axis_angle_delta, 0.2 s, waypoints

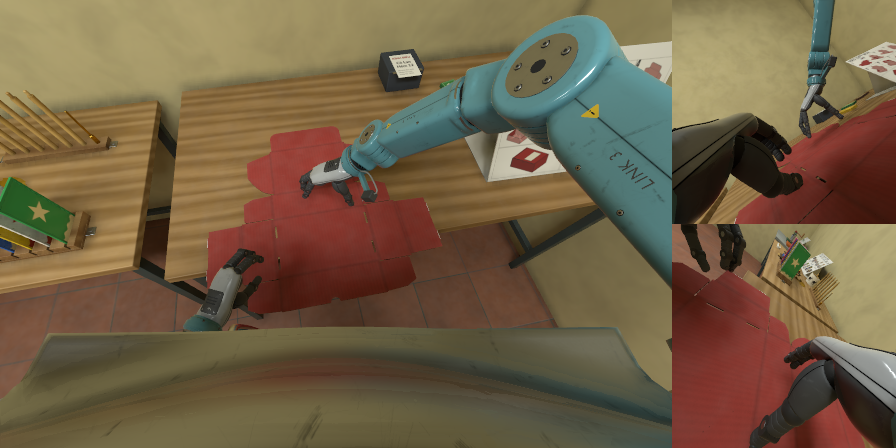R 490 16 52, 0 -1 -100, 26 97 -1, 96, tips 15 -12 123, 21 106 124, 4 106 125. L 299 167 65, 62 -33 -71, -74 7 -67, 31, tips 15 -24 124, 21 -70 125, 4 -69 125. Base. Head -1 62. Camera 110 0 634, 47 -1 -88, -1 -100 0

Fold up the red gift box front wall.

right position: 0.0 -0.1 0.0; rotation: 0.58 -0.77 -0.28 0.3; thumb: 0.0 0.0 0.0; index: 0.0 0.0 0.0; middle: 0.0 0.0 0.0
left position: 0.1 -0.1 0.0; rotation: 0.67 0.04 0.74 0.1; gripper: 3.1; thumb: 0.0 0.0 0.0; index: 0.0 0.1 0.0; middle: 0.0 0.1 0.0
base: -4.0 -8.0 6.9
head: 0.1 -0.1
